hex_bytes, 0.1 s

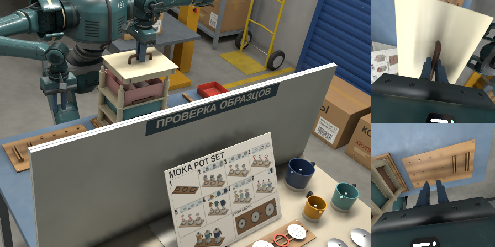R -317 896 1265, 0 100 0, -81 0 -58, 18. L -59 747 1423, 1 100 -1, -59 1 81, 11. Base. Camera 1067, 8 58 81, 99 -14 0

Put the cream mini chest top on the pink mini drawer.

800800800800800800D5D800800800800800800F11800800800
